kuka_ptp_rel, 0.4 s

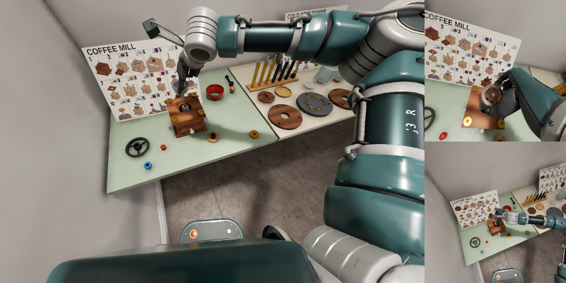R joints 109 28 -99 104 71 -60 91, 568 74 216, 0 36 -93, 100 0 0, 36, tips 16 11 125, 15 80 125, 6 45 63, -10 43 56, -22 42 51. Torso joints 574. Base. Camera 123 -7 522, 54 -4 -84, -7 -100 0

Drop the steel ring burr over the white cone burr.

PTP_REL {A1 -5.63, A2 -0.49, A3 -4.08, A4 1.42, A5 -9.36, A6 3.57, A7 5.69}
GRIP(21.2)
